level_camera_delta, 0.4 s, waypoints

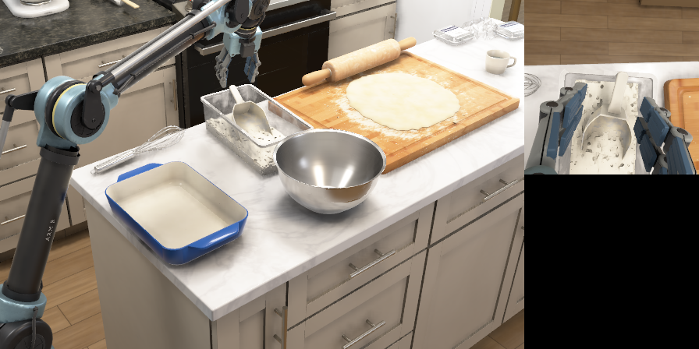R -62 832 1759, -14 94 32, 91 0 40, 68. Camera 1005, 0 55 84, 100 -1 0

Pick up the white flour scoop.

R501507504500500500500
